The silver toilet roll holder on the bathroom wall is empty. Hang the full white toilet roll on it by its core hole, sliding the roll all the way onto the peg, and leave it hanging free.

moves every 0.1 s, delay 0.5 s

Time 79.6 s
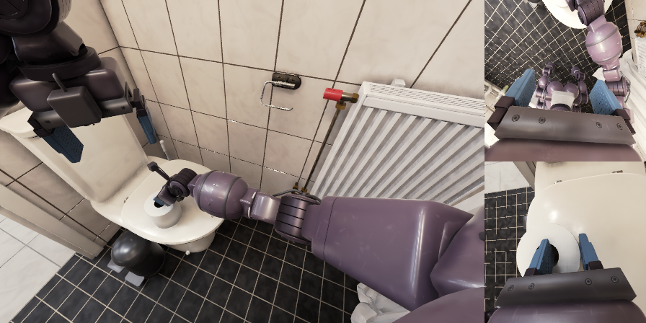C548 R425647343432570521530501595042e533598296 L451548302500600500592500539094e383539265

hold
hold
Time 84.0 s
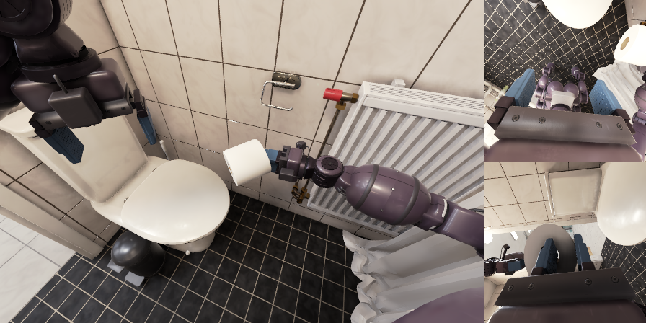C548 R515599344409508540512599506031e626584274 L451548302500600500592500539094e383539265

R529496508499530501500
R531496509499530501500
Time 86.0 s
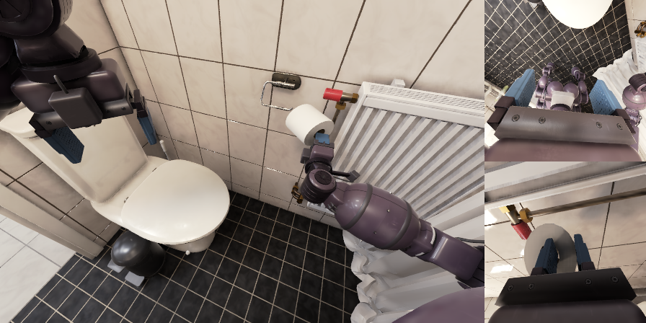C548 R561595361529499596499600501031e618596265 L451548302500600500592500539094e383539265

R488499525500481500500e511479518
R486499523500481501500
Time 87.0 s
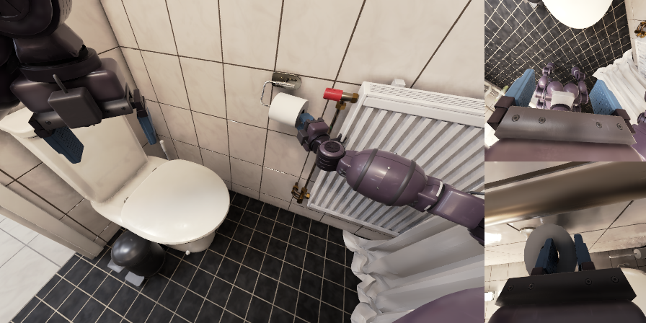C548 R551595387475500597500600500031e624581282 L451548302500600500592500539094e383539264

R494506504500499500500
R496505502
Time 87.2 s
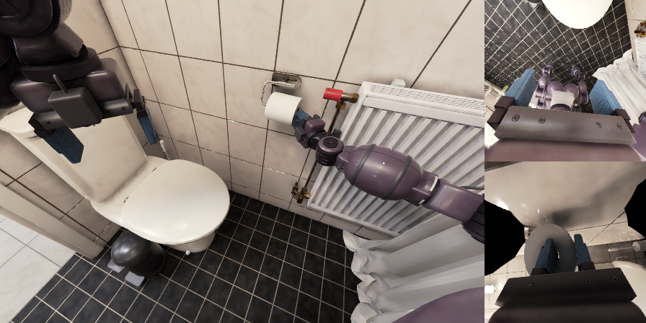C548 R548595390466500594500600500031e622581285 L451548302500600500592500539094e383539264

R498505501
hold
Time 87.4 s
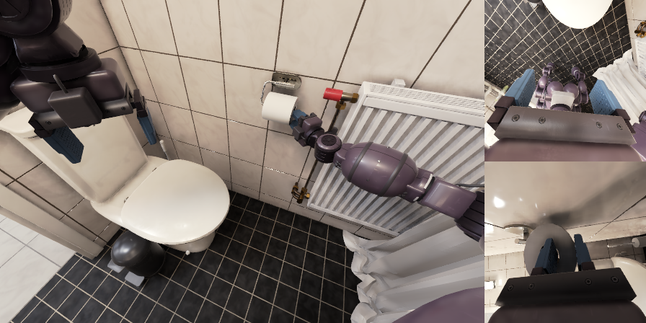C548 R546596393461500592500600500031e621582286 L451548302500600500592500539094e383539265

hold
hold
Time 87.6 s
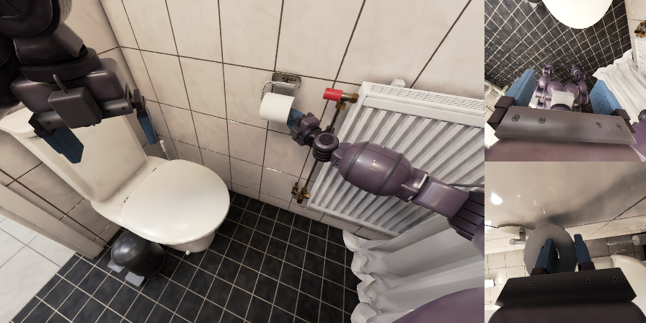C548 R544596394459500591500600500031e619583287 L451548302500600500592500539094e383539265

R500500500500500500500
hold
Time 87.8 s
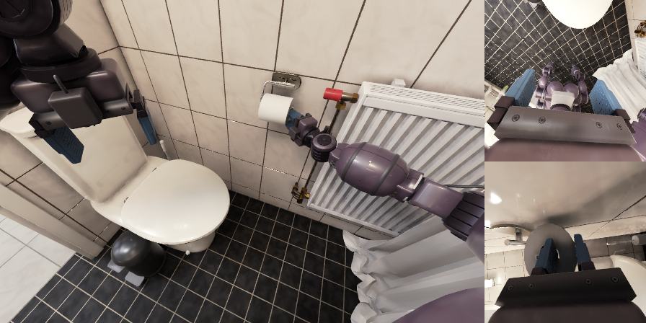C548 R543597395459500591500600500031e617584287 L451548302500600500592500539094e383539264

hold
hold
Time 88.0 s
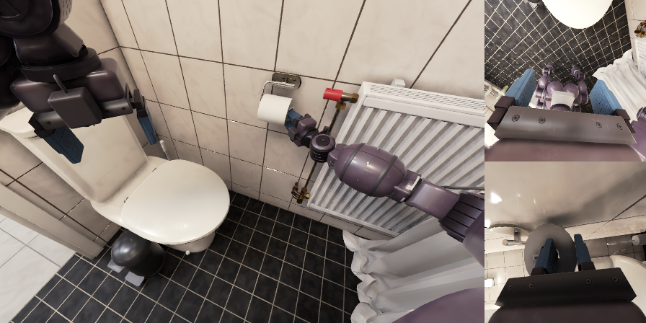C548 R543598395459500591500600500031e617585287 L451548302500600500592500539094e383539265

hold
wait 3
R500500500500500500516
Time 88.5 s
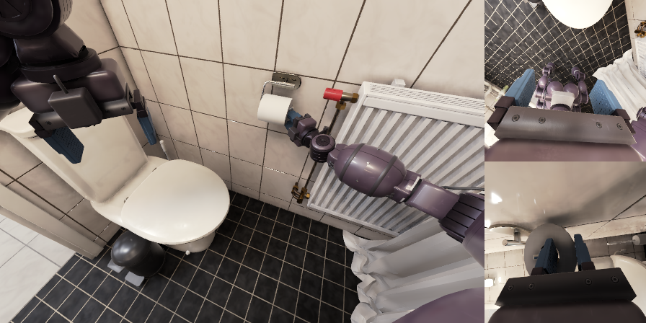C548 R542598395459500591500600500031e617585287 L451548302500600500592500539094e383539265

hold
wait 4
R500501500500500500507
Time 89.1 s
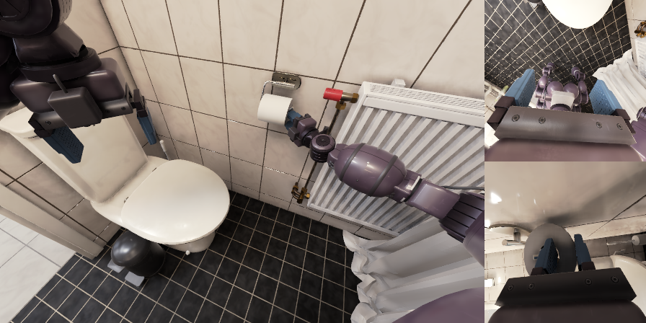C548 R542598395459500591500600500032e617585287 L451548302500600500592500539094e383539265

R502503498
R504505494
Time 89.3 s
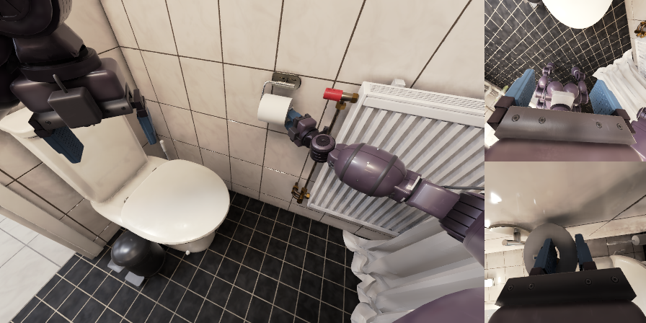C548 R542598395459500591500600500041e617585287 L451548302500600500592500539094e383539265

R507505487
R507504480499500500521
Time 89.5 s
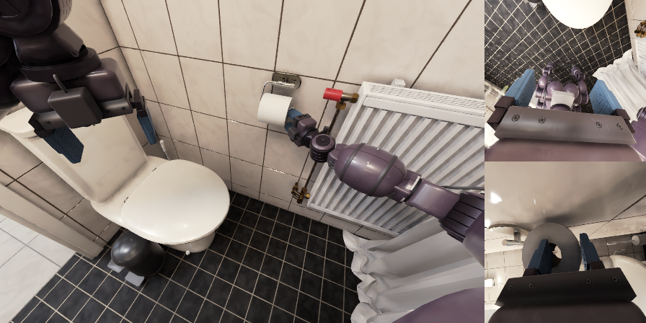C548 R542598395459500591500600500048e617585287 L451548302500600500592500539094e383539265

R506502469
R503500460500500500525
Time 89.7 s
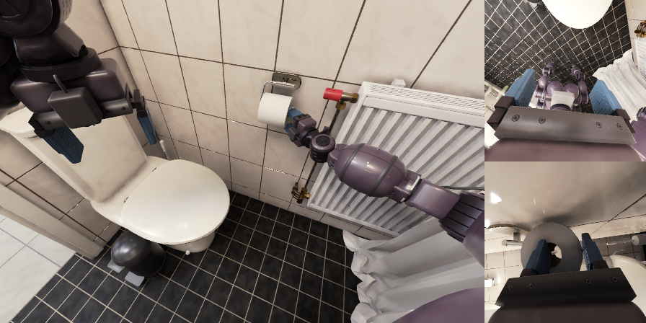C548 R542598395459500591500600500054e617585287 L451548302500600500592500539094e383539264

R499500453
R495500452
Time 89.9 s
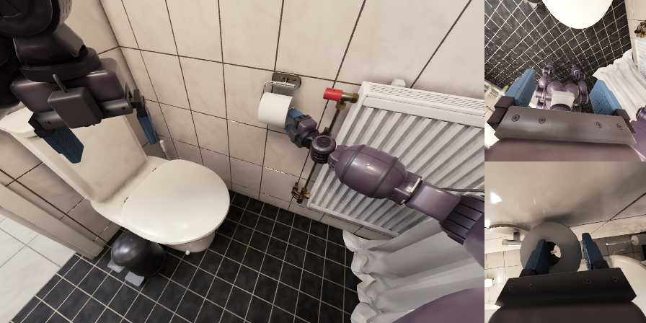C548 R543599394459500591500600500055e617586285 L451548302500600500592500539094e383539265

R494501455
R495500463
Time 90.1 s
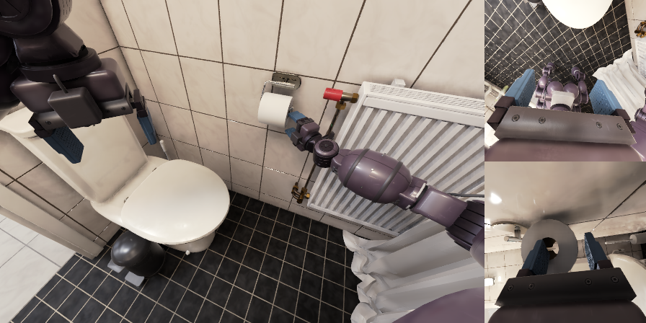C548 R545600390459500591500600500069e619586282 L451548302500600500592500539094e383539264

R496500475
R497500485
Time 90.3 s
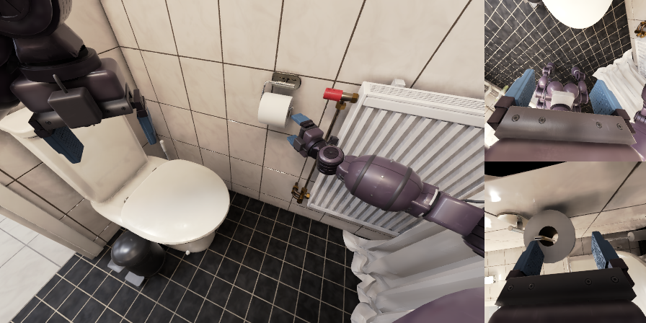C548 R546600382459501591500600499090e624585277 L451548302500600500592500539094e383539265

hold
hold
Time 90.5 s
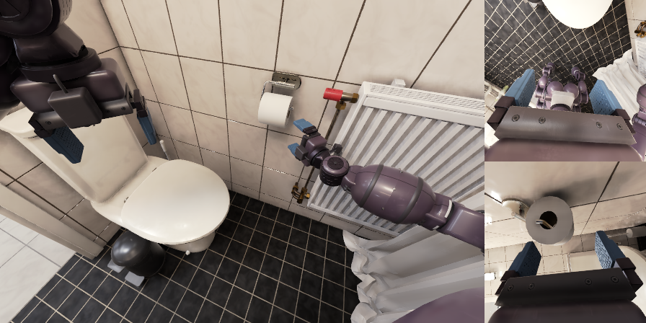C548 R545600371459501591500600500094e627584272 L451548302500600500592500539094e383539265

R499500501
hold
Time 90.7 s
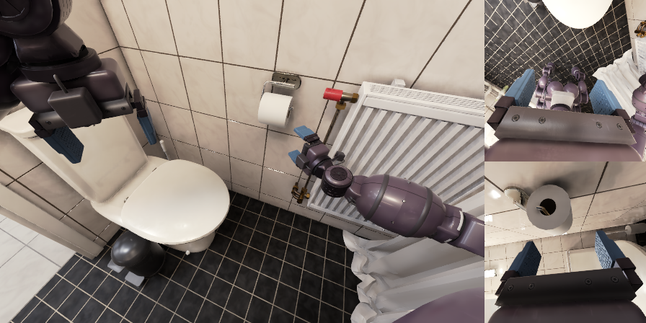C548 R544600363459500591500600500094e629584267 L451548302500600500592500539094e383539265

R500500500
hold
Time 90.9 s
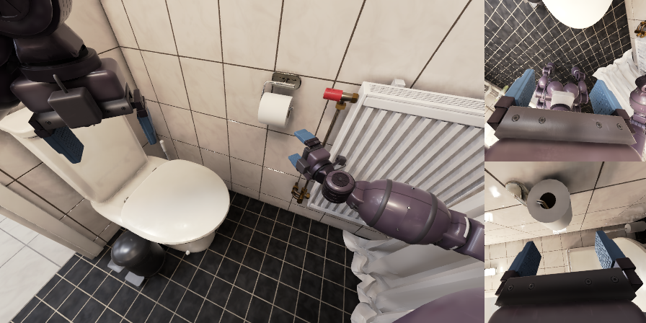C548 R543600360459500591500600500094e630585265 L451548302500600500592500539094e383539265

hold
hold
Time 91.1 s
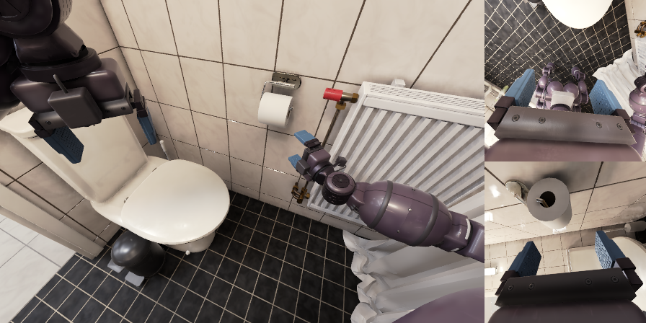C548 R543600359459500591500600500094e630585265 L451548302500600500592500539094e383539265

hold
hold
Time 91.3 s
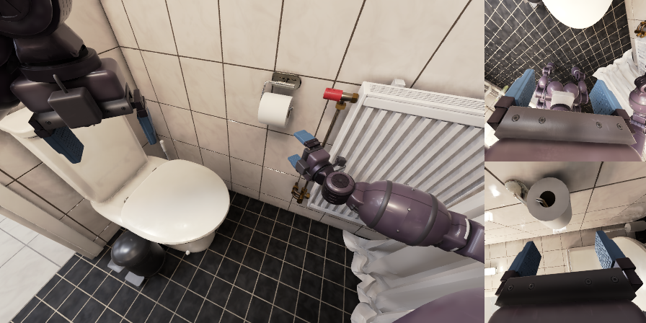C548 R543600359459500591500600500094e630585265 L451548302500600500592500539094e383539265

hold
hold
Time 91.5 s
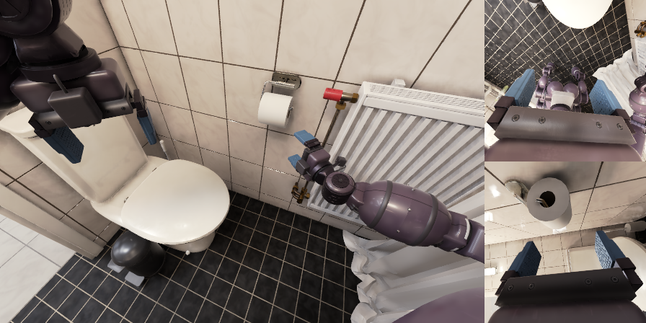C548 R543600359459500591500600500094e630585265 L451548302500600500592500539094e383539265

hold
hold
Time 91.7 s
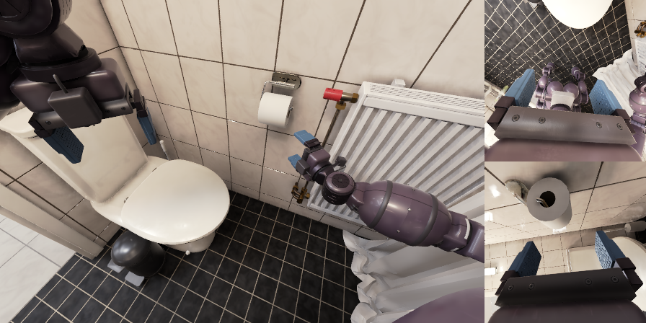C548 R543600359459500591500600500094e630585265 L451548302500600500592500539094e383539265

hold
hold
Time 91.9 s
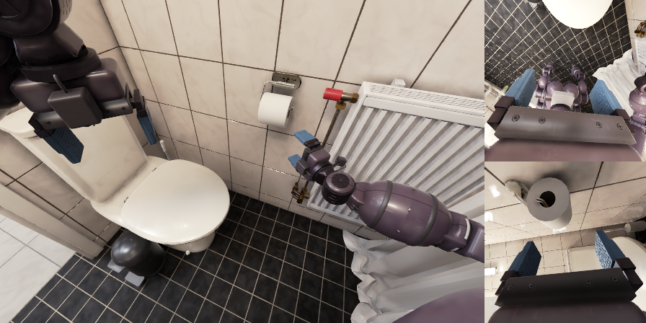C548 R543600359459500591500600500094e630585265 L451548302500600500592500539094e383539265

done
